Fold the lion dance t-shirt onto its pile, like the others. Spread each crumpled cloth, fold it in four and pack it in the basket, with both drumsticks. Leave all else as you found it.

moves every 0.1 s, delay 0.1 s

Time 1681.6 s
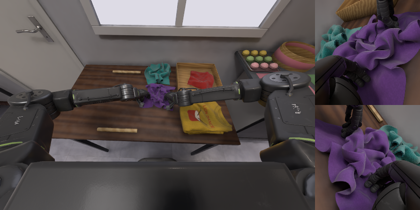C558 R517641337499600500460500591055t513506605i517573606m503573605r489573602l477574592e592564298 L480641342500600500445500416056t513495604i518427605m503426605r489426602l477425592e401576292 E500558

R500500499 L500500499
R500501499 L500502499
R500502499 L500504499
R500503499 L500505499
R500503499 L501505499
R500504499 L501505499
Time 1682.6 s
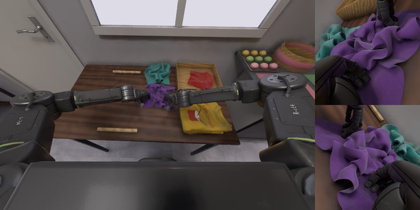C558 R517643338499600500460500591055t513506605i517573606m503573605r489573602l477574592e592565299 L480643342500600501445500416056t512495604i518427605m503426605r489426602l477425592e401577293 E500558

R501503500
Lm501500501
Ri501500499m501500500 Lt500499500i500499500
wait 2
R500503499t500501499
hold
R500503499500500500500t499505500i500493501m500494501r500495500l500496500 L500503499t500494500i500505500m500506500r500505500l500504500
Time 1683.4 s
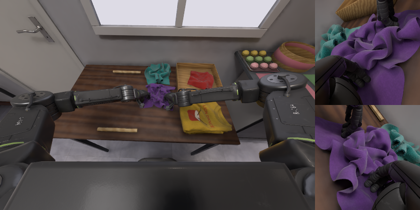C558 R517643338500600500460500592055t513505604i518573605m504573605r489573602l477574592e592565299 L480643343500600501445501416056t512495604i518427605m503426605r489426602l477425592e401577293 E500558

Rt499511501i499488501m500489501r500489500l500490500 L500503499499500500500t500488500i500510500m500511500r500511500l500510500
Rt500514500i499487500m500488500r500488500l500490500 Lt500487500i500512500m500512500r500512500l500509499
Rt500512500i500488500m500488500r500488500l500491499 L499504499500500500500t500488500i500512500m500512500r500512500
R501503499t501511500i500494500m500490500r500494500l500490500 L499504499t501490500i500512500m500511500r500508500l499506499
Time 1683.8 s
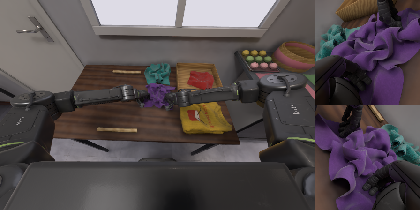C558 R516643338499600500460499591043t512510605i518565606m504566605r489565603l477567592e592565299 L480642343500600501445501416044t512489604i517431606m503433605r489433602l478433593e401577293 E500558

Rt501510500i500494500m500495500r500494500l500496500 Lt501491500i500506500m500505500r500506500
Rt501500500i500498500m499500500r500495500l500495500 L499503499t501497500i500507500m500504500r500504500l500505500
Rt501511497i500491498m500497499r500493500l500493500 Lt500496500l500504500
R500502500t502522493i500486496m500493498r500494500 Lt501495499i500504499r500504500l500506500
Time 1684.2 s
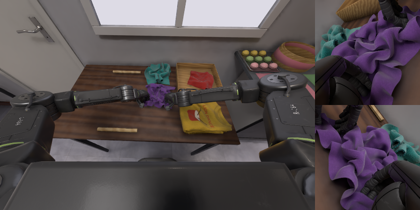C558 R517643338499600500460500592024t512520605i518556606m504556605r489555603l477558592e592565299 L480642343501600501445501416023t512479605i517442606m503445605r489444602l477441592e401577293 E500558

Rt503528489i499483494m500490497 L500504499t502483495i500509497m500504498r500505500l500507500
R500502499t502519492i499488496m500493498r500497499l500497500 Lt503475490i500514495m500507497r500505500l500506500
Rt501509497i500493498r500497499l500497500 Lt502481493i500511497m500506498
R500502499t501505499i500494499m500498500r500497500l500497500 Lt501492497i500505499r500502500
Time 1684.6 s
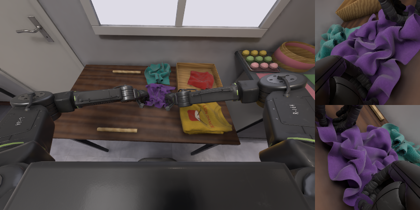C558 R517643338499600500460500591000t513535600i517546603m503548603r489549602l477550592e592565299 L480643342500600501445501416001t514465601i518452603m503450603r489449603l477448592e401577292 E500558

Rt500502500i500496500m500499501r500497500l500497500 Lt500497500i499503500m500501501r500502500l500502500
Rt500500501i500497500r500496500l500497500 L500503499t500500501i499502500r500503500l500502500
Rt500498501m500499501l500497500 Lt499502501i500501500m500500501r500503500l500503500
Rt500498501i500499500r500497500l500497500 Lt499503502i500501501r500503500
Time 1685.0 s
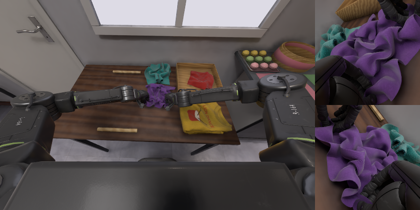C558 R517643338499600500460500592001t513533602i517546604m503548604r489545602l477547592e592565299 L480643342500600501445501416000t514464601i517452604m503452604r489452603l477451592e401577292 E500558

Rt500498501 L499504499t499504502i500499501l500502500
Rt499497501 Lt500504501m500499501
Ri500501501r500499500 Lt500503501m500500501r500501500l500502500
L499504499t500504501
Rt500497501
Rl500499500 Lt500504501
Lm500499501
Rr500499500 Li500498501
hold
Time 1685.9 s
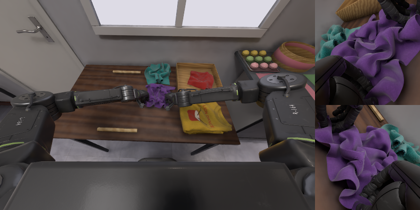C558 R516643338499600500460499592003t513530603i517545605m503547605r489541602l477543592e592565299 L480643343501600501445501416003t513468603i517453604m503453604r489456603l477455592e401577292 E500558

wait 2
R501502499 L499503499t500503501
R501501499t500502500i500499500m500499500 L499502499t500499500i500500501m500500501
Rt501508497i500496498m500497499 Lt501492498i500503499m500502499
Rt502515495i499492497m500495499 Lt501486495i500507498m500504499
R500501499t502515494i499492497m500496499 Lt501486494i500507497m500504498r500501500
Lt501487495l500501500
Rt502515494i500491496m501496498r500499500l500498500 Li499508497r500502500
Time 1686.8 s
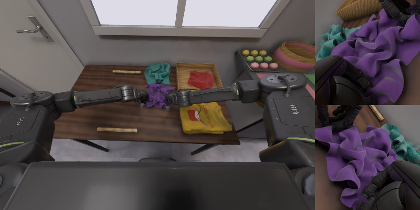C558 R517643338499600500460500591000t513532603i517544605m503545605r489541602l477543592e592565299 L480643342500600501445501416000t513465602i518454604m503455604r489456603l477455592e401577292 E500558

Rt502516494i500490496r500498500
Lt501487495m501503499
hold
Rm500495498 L499502499l500501500
Lm500504499
R500500499 L499501499
R500495500 L499496499i500509497
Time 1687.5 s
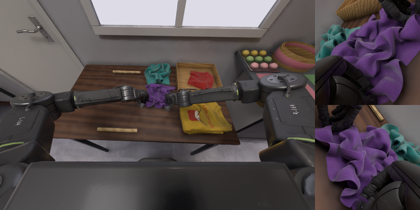C558 R517643338499600500460500592000t513532603i517544605m504545605r489540603l477541592e592565299 L480643342500600501445501416000t513464603i517453605m503455604r489458603l477457592e401577292 E500558

R500489500500500499500 L498489499499500501500r500501500
R500480501 L497481500t501486494
R500473501 L497473500i499510496m500504498l500501500
R500468501 L496469500
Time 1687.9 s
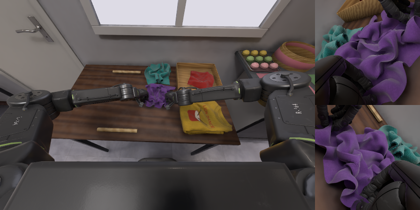C558 R517640338500600500460500592000t513532603i517544605m504544605r489539603l477541592e592563298 L479640342500600500445500416000t513464603i518453605m503456604r489459603l477457592e400576292 E500558

R500465502500499500500e505477500 L495465500
R501463502501498500500e506474499 L493463500500501499500
R503462503501497501500 L492462500501502499500
R504462504502496501500 L491462500501503499500
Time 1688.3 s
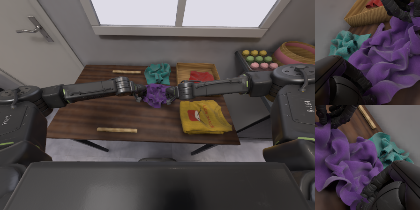C558 R517629339500600500459500591000t513532603i517544605m504544605r489539603l477541592e594557298 L478629342500600500445500417000t513464603i517453605m503456604r489459603l477458592e398571292 E500558

R506463504502496501500 L492463500502504499500
R506465504503495501500 L492464500502504498500
R507467504503495502500 L491467500503504498500
R507471504503495502500 L491471500503504497500e490484493
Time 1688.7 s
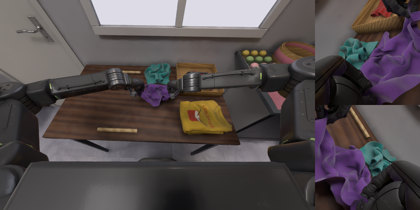C558 R518618340499600503455497589000t513532603i517544605m504544605r489539603l477541592e597551296 L475618343501600502442503419000t513464603i517453605m503456604r489459603l477458592e394565290 E500558

R506476504503495502500 L492476500503504498500
R504483502 L495484500
L497491500501502499500
hold
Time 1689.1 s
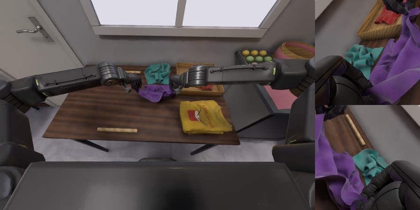C558 R520611342497600506451494587000t513532603i517544605m504544605r489539603l477541592e601547294 L473611343504600505439506421000t513464603i517453605m503456604r489459603l477458592e391561288 E500558

hold
hold
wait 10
R502491501501500500500e500492499 L499491500
R503482502502499501500 L497482501502501499500
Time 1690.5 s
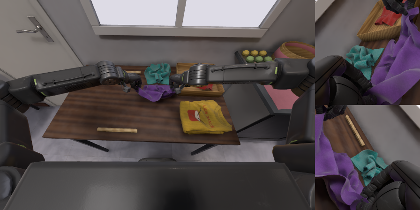C558 R520611342497600506450493587000t513532603i517544605m504544605r489539603l477541592e601546293 L473611343504600505438507422000t513464603i517453605m503456604r489459603l477458592e390560287 E500558

R504472504503498502500 L495471502503501498500
R505464505504498502500 L494464504504502497500
R506458507504497502500 L493458505504502497500
R507454509505497503500 L493453507504502496500
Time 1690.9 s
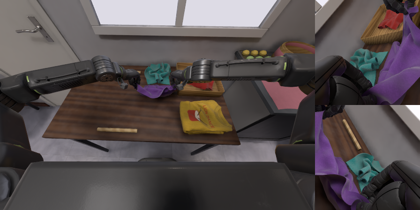C558 R521604343495600508449491586000t513532603i517544605m504544605r489539603l477541592e603542291 L471604344506600507438509422000t513464603i517453605m503456604r489459603l477458592e389558286 E500558

R507450510505497503500e509479487 L493449509504502496500
R508447512506497504500e507478487 L493447510505501496500
R507444513506497504500 L494445511506501496500
R508444514506498504500 L494444512506501495500
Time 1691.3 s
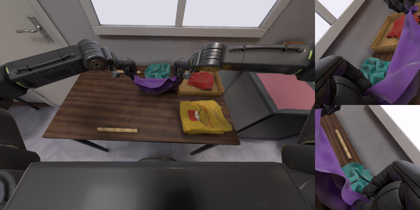C558 R523590346492599513447485583000t513532603i517544605m504544605r489539603l477541592e605536287 L469590347510599511437515424000t513464603i517453605m503456604r489459603l477458592e387553284 E500558

R508444515506498504500 L494444514506500495500e500482499
R507445516507498504500 L495444515506500495500e502481501
R507447517507498504500 L496447516506500495500
R507449517506498504500 L496449516506500495500
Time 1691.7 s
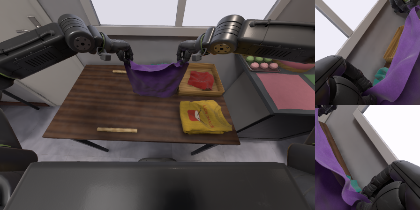C558 R525575351488598518446478581000t513532603i517544605m504544605r489539603l477541592e607531284 L468575351514598517437522425000t513464603i517453605m503456604r489459603l477458592e386547283 E500558

R507453516506498504500e499488496 L496453516505500495500
R506456515505498504500 L497457515505500496500
R505462514505498504500 L498462514505500496500
R504468512504499503500l500499500 L499468512504500497500
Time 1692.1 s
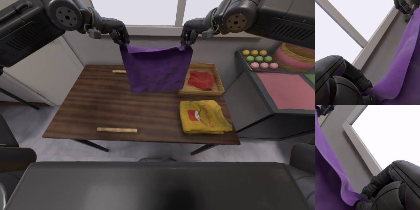C558 R527558357483596524445470578000t513532603i517544605m504544605r489539602l477541592e607527282 L467558357519596522438530427000t513464603i517453605m503456604r489459603l477458592e388543285 E500558

R503478508503499502500 L499478508
hold
hold
hold
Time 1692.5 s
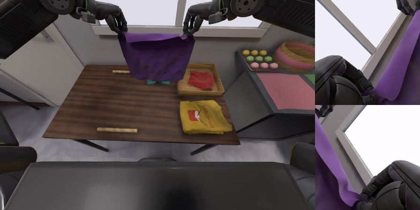C558 R528551360481594527445467577000t513532603i517544605m504545605r489539602l476540592e606526282 L467551360522594525439533428000t513464603i517453605m503456604r489459603l477458592e389541286 E500558

L500499499501500500500
hold
hold
hold
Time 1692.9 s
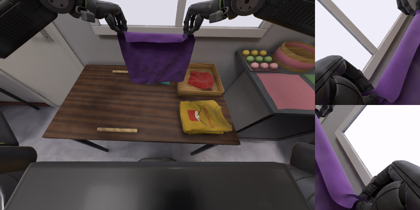C558 R528550360480594527445466576000t513532603i517544605m504545605r489539602l477540592e606526282 L467550361522594526439534428000t513464603i517453605m503456604r489459603l477458592e389541286 E500558

hold
hold
hold
hold
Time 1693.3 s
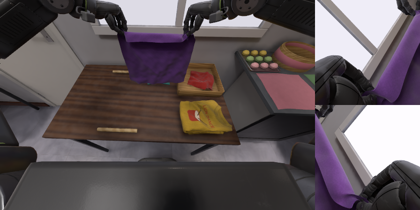C558 R528550360480594527445466576000t513532603i517544605m504545605r489539602l477540592e606526282 L467550361522594526439534428000t513464603i517453605m503456604r489459603l477458592e389541286 E500558

hold
hold
hold
hold
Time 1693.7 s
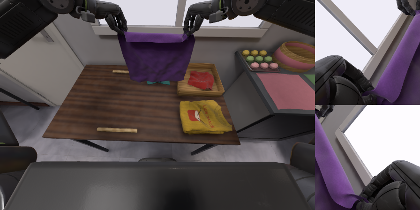C558 R528550360480594527445466576000t513532603i517544605m504545605r489539602l477540592e606526282 L467550361522594526439534428000t513464603i517453605m503456604r489459603l477458592e389541286 E500558

hold
hold
hold
hold
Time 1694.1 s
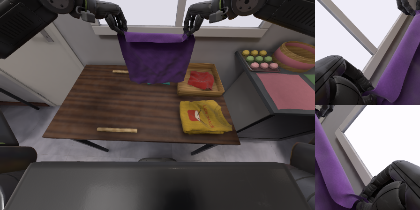C558 R528550360480594527445466576000t513532603i517544605m504545605r489539602l477540592e606526282 L467550361522594526439534428000t513464603i517453605m503456604r489459603l477458592e389541286 E500558

hold
hold
hold
hold
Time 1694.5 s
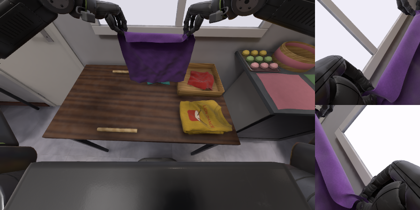C558 R528550360480594527445466576000t513532603i517544605m504545605r489539602l477540592e606526282 L467550361522594526439534428000t513464603i517453605m503456604r489459603l477458592e389541286 E500558

hold
hold
hold
hold
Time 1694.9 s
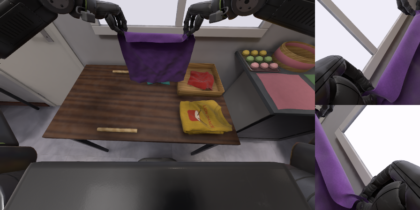C558 R528550360480594527445466576000t513532603i517544605m504545605r489539602l477540592e606526282 L467550361522594526439534428000t513464603i517453605m503456604r489459603l477458592e389541286 E500558

hold
hold
B500501500
B499507500
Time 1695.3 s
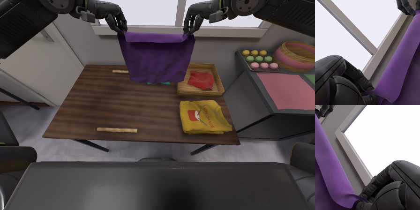C558 R528550360480594527445466576000t513532603i517544605m504545605r489539602l477540592e606526282 L467550361522594526439534428000t513464603i517453605m503456604r489459603l477458592e389541286 E500558

B498517500
L497499498 B497529500
B496539500
B495547500
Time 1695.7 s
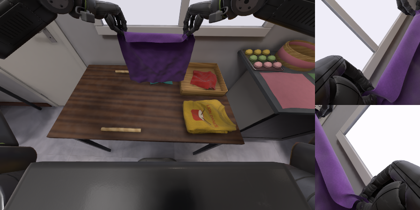C558 R527550360480594527445466576000t513532603i517544605m504545605r489539602l477540592e607526282 L466550360521594526439534428000t513464603i517453605m503456604r489459603l477458592e389541286 E500558

B495554500
B494561500
B493566500
B493568500
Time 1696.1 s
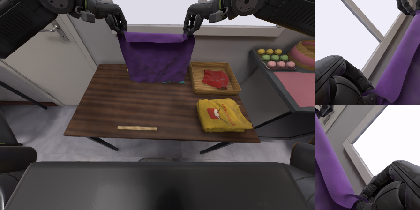C558 R528550360480594527445466576000t513532603i517544605m504545605r489539602l477540592e609526282 L466550360522594526439534428000t513464603i517453605m503456604r489459603l477458592e392541286 E500558

B493569500
B493569500
B493568500
B494564500
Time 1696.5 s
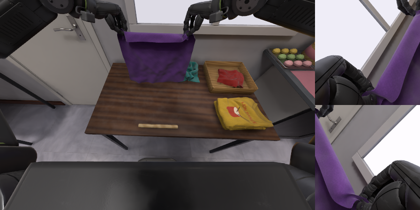C558 R528550360480594528445466576000t513532603i517544605m504545605r489539602l477540592e610526282 L467550360522594526439534428000t513464603i517453605m503456604r489459603l477458592e393541286 E500558

B495558500
B495550500
B496542500
B496533500
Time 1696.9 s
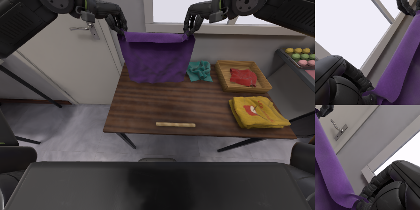C558 R528550360481594527445466576000t513532603i517544605m504545605r489539602l477540592e608526282 L467550361522594526439534428000t513464603i517453605m503456604r489459603l477458592e390541286 E500558

B498523500
B499512500
hold
hold
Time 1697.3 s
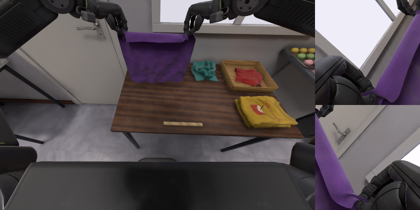C558 R528550360481594528445466576000t513532603i517544605m504545605r489539602l477540592e608526282 L467550361522594526439534428000t513464603i517453605m503456604r489459603l477458592e391541286 E500558

hold
hold
hold
hold
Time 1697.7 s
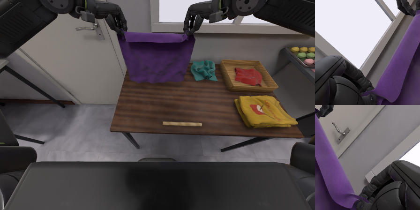C558 R528550360480594527445466576000t513532603i517544605m504545605r489539602l477540592e606526282 L466550360522594526439534428000t513464603i517453605m503456604r489459603l477458592e389541286 E500558

hold
hold
R501500507 L501500507
R500500516501500501500 L500500516501500499500
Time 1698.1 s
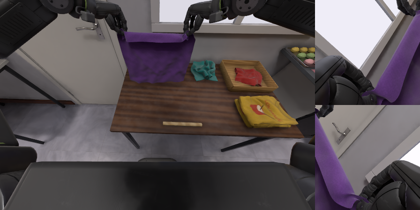C558 R528550360480594527445466576000t513532603i517544605m504545605r489539602l477540592e606526282 L467550361522594526439534428000t513464603i517453605m503456604r489459603l477458592e389541286 E500558

R500501526502500501500 L500502526502500499500
R501503533503500502500 L500503533502500498500
R502505538503500502500 L500505538503500498500
R502508541503500502500 L500507541503500498500
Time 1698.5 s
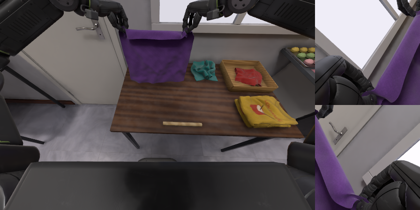C558 R528551368479593529445465576000t513532603i517544605m504545605r489539602l477540592e604527285 L467551368523593527439536429000t513464603i517453605m503456604r489459603l477458592e392542289 E500558

R501510543503500502500e479509522 L500510543503500498500
R501512544503500502500 L500512544503500498500
R501514544504501502500 L499515544503499498500
R501516543504501502500 L500517543503499498500
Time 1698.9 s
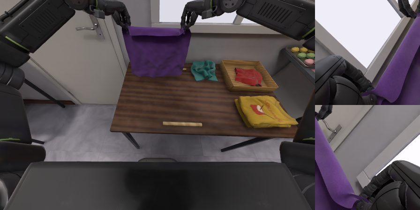C558 R528554381477592531446462575000t513532603i517544605m504545605r489539602l477540592e598530292 L467554382525592529440538430000t513464603i517453605m503456604r489459603l477458592e398544295 E500558

R501520540 L500520540503499498500
R501524537503500502500 L500523537
R500527533503500502500 L499527533503500499500
R500529529 L499528529503500499500e524513514
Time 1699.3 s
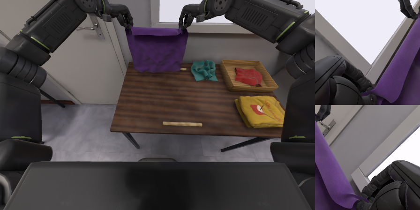C558 R529560394475591533446459574000t513532603i517544605m504545605r489539602l477540592e591536298 L467560394527591531441541430000t513464603i517453605m503456604r489459603l477458592e406548301 E500558

R500527525 L500527524
R500524519502501501500 L500524519502499499500
R501516512 L500516512
R501509506
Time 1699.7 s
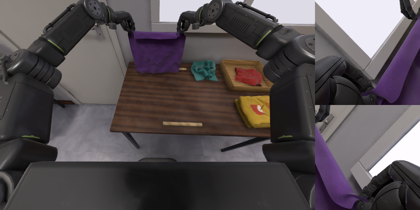C558 R528568402474590535447457573000t513532603i517544605m504545605r489539602l477540592e585543303 L467568402528590533442543431000t513464603i517453605m503456604r489459603l477458592e413552304 E500558

L500503501
hold
hold
hold
